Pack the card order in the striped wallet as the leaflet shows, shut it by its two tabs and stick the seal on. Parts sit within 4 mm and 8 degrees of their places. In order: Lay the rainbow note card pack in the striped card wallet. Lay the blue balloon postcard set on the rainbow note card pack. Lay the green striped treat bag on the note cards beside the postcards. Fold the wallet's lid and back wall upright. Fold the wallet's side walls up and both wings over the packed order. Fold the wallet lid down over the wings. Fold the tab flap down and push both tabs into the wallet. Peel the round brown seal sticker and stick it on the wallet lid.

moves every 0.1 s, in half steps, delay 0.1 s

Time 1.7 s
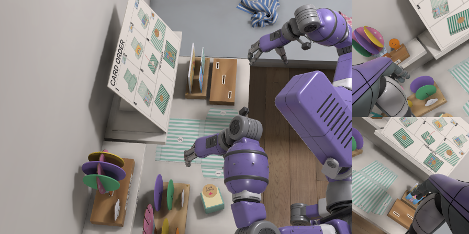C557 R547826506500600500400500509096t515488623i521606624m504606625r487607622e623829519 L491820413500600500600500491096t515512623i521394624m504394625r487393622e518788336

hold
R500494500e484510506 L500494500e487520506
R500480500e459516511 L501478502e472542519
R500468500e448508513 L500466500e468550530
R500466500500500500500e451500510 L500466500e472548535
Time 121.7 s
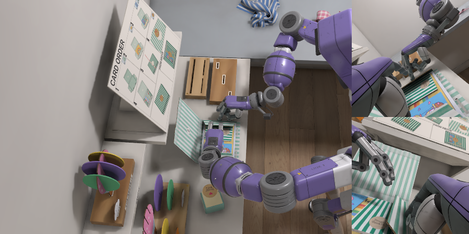C557 R504893492443580481419448527000t521544581i517551626m506544574r490540566e579842560 L500887462504593537489537408083t515521618i521386619m505459564r487384616e538815380

hold
Ri499502501
hold
R500502500
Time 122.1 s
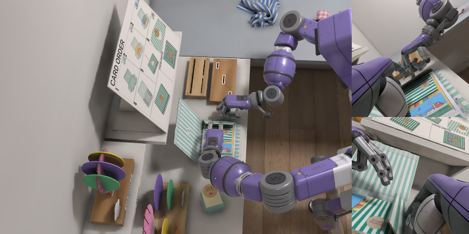C557 R504893493443580481419448527000t521544581i517549625m506544574r490540566e580842561 L500887462504593537489537408083t515521618i521386619m505459564r487384616e538815380

R501500508498500500500i499500500
R502498514496500500500i500499500
R500496518496500500500
R500496518496500500500e512488513
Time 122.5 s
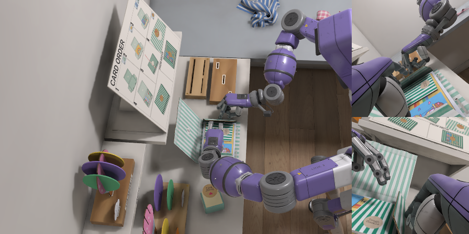C557 R505892495443579479419449528000t521544581i517549625m506544574r490540566e582841562 L500887462504593537489537408083t515521618i521386619m505459564r487384616e538815380

R502490516494500501500i500499500e512486513
R502482514494500501500i500499500
R499466510492500501500
R499454504492500501500
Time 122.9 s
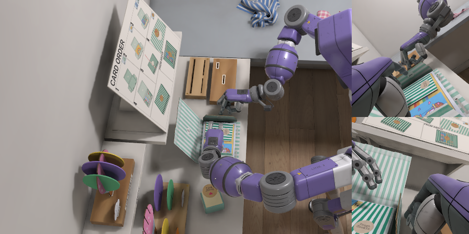C557 R505889498443578476419450530000t521544581i517548625m506544574r490540566e584839565 L500887462504593537489537408083t515521618i521386619m505459564r487384616e538815380

R499456490494500501500
R497466478496500500500
R497482474e478494489
R497496478
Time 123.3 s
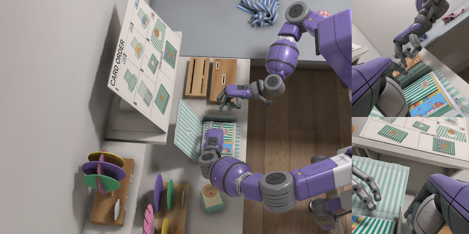C557 R505881495442577473419450532000t521544581i517548625m506544574r490540566e584836566 L500887462504593537489537408083t515521618i521386619m505459564r487384616e538815380

R498500486
hold
hold
hold
R498506498
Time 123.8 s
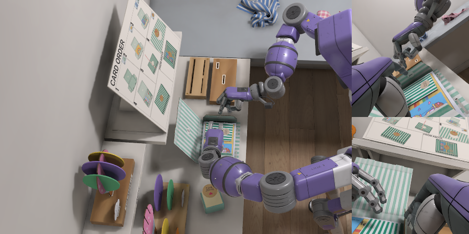C557 R505881492442577473419450532000t521544581i517548625m506544574r490540566e582836564 L500887462504593537489537408083t515521618i521386619m505459564r487384616e538815380

R498510496
R500512496
R500510498
R500508498504500500500
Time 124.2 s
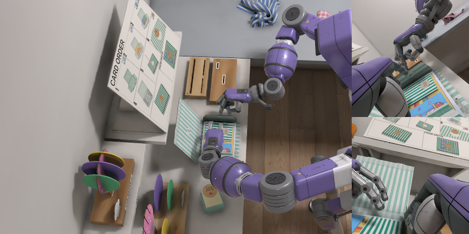C557 R505883492442577473419450532000t521544581i517548625m506544574r490540566e581837564 L500887462504593537489537408083t515521618i521386619m505459564r487384616e538815380

R500508496508500499500
R498510496512500499500
R498512496514500498500i500499500
R500512496514500498500
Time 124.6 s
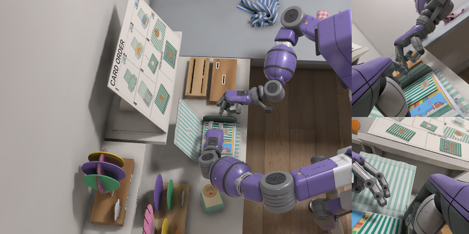C557 R504884491442579479419448528000t521544581i517548625m506544574r490540566e579838562 L500887462504593537489537408083t515521618i521386619m505459564r487384616e538815380

R500512496514500498500
R498514496512500497500
R498514496510502497500
hold
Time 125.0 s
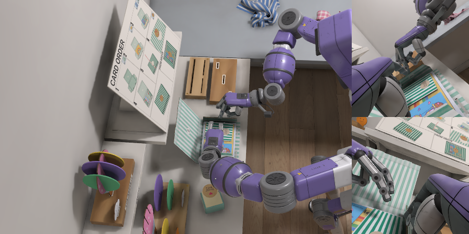C557 R504885490443581485419447524000t521544581i517548624m506544574r490540566e577838560 L500887462504593537489537408083t515521618i521386619m505459564r487384616e538815380

Re494494497
hold
hold
R500508498508500497500
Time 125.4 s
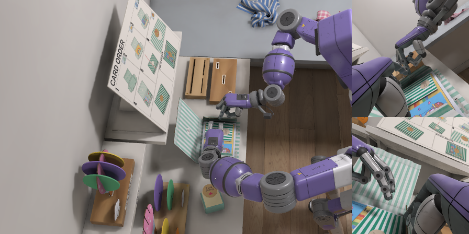C557 R504886490443581486419447524000t521544581i517547624m506544574r490540566e576838559 L500887462504593537489537408083t515521618i521386619m505459564r487384616e538815380

R500512496514500496500
R499516494514500498500
R499516494514500498500
R500516496514500498500
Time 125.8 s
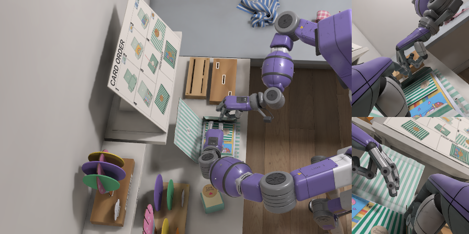C557 R504888489444583493418446519000t521544581i517547624m506544574r490540566e573838557 L500887462504593537489537408083t515521618i521386619m505459564r487384616e538815380

R500514496514500496500
Ri500501500
R500502500504500500500
Ri500502501
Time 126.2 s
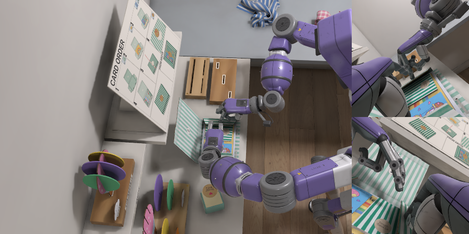C557 R504890489445584499417446515000t521544581i518546624m506544574r490540566e571839554 L500887462504593537489537408083t515521618i521386619m505459564r487384616e538815380

hold
hold
R498502502491500491500i499503501 L500500498504500500500
R497504506482498482500 L500496498
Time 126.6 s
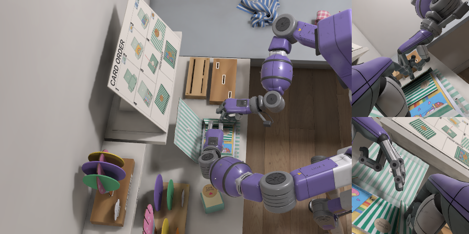C557 R504890489447585497416448516000t521544581i517548625m506544574r490540566e572839555 L500886462504593537489538408083t515521618i521386619m505459564r487384616e539815379

R495502509479496478500 L500494502506500499500
R495502507477494477500e513472521 L501492506506500499500
R494502503477494475500 L499494508
R496502502479494474500 L499496510
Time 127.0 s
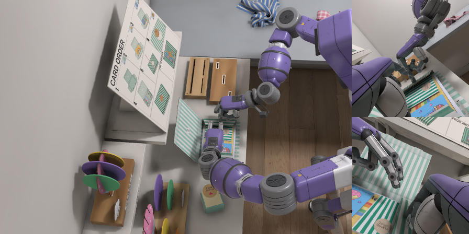C557 R504891489463591481408467520000t521544581i517550625m506544574r490540566e574834559 L500885463504592540489540409084t515521618i521386619m505459564r487384616e539815379

R496500500479492474500i500499500 L502500514
R494502501479490476500 L502502516498500500500
R494502499479490478500i500498499 L502506516496500500500
R496504499479490480500 L502506514496500500500
